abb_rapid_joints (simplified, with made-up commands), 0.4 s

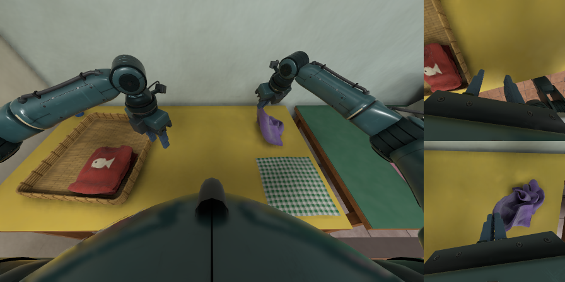R joints 70 37 -64 80 65 -79 20, 617 -210 217, 36 12 -92, 31 -95 -1, 4. L joints 75 45 -70 117 84 -103 39, 398 166 242, 1 -1 -100, -50 -86 0, 44. Torso joints 444. Base. Head 0 50. Camera 106 0 588, 64 0 -77, 0 -100 0
T_ROB_R: MoveAbsJ [70.1,37.1,-63.6,80.2,64.5,-79.4,19.8], v10, fine, tool0;
T_ROB_R: g_MoveTo 4.0;
T_ROB_L: MoveAbsJ [74.6,45.0,-69.8,117.3,84.2,-102.6,39.4], v10, fine, tool0;
T_ROB_L: g_MoveTo 44.1;
Set_torso [444.3];
Set_base [0.0,0.0,0.0];
Set_head [0.0,50.0];

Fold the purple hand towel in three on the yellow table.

T_ROB_R: MoveAbsJ [75.1,38.9,-60.4,83.8,68.2,-85.9,18.5], v200, fine, tool0;
T_ROB_R: g_MoveTo 0.0;
Set_base [0.0,0.2,0.0];
